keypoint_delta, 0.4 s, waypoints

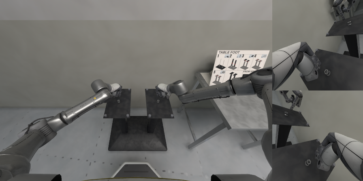R 177 632 511, -5 100 7, -57 -8 82, 0, tips 23 49 87, 18 55 136, 7 48 82, -11 44 73. L -138 632 513, 5 100 7, -57 9 -82, 0, tips 22 -47 87, 19 -52 134, 6 -47 80, -11 -43 72. Base. Head 0 48. Camera 1403, 0 75 67, 100 0 0

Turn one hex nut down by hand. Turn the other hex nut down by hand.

R499525500t500499500i500496499m500499499r500500498 L500525500t500500500i500500500m500500501r500501501 B500500500 E499500
